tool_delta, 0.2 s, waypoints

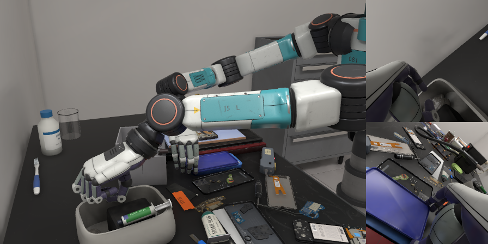R 14 418 796, 0 100 1, 30 1 -95, 68, tips 15 5 123, 21 91 122, 4 85 123, -12 81 120, -28 82 106. L -160 364 521, -16 99 -5, 93 17 33, 4, tips 18 -31 105, 18 -63 105, 7 -36 82, -8 -30 76, -18 -31 68. Camera 1198, 0 35 94, 100 0 0

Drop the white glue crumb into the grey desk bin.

R500500501500500500485t501509499i499487501m500500500r500500500l500500500 L500500500500500500501t500501500i500499500m500500501r499499502l500499502
